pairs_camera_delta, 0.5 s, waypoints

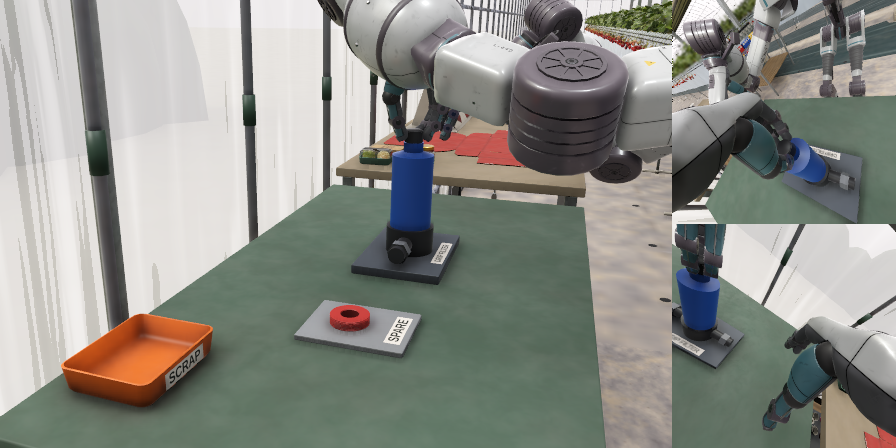R 293 -183 1282, -1 95 31, -95 -10 29, 119, tips 21 -14 152, 30 130 154, 6 130 155. L 131 -161 1083, 0 95 31, -92 12 -38, 21, tips 22 -38 152, 34 -80 154, 8 -78 153. Base. Camera 1171, 1 -95 -31

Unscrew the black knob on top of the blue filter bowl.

R: position x=+0 y=+0 z=+0 thumb thumb_x=+0 thumb_y=+0 thumb_z=+0 | L: position x=+3 y=+0 z=-1 rotation rx=+0.2 ry=-39.0 rz=-12.2 grip=-15 thumb thumb_x=+5 thumb_y=-37 thumb_z=-16 index index_x=-3 index_y=+20 index_z=-6 middle middle_x=-1 middle_y=+16 middle_z=-7 | base forward=+0 left=+0 turn_left=+0.0
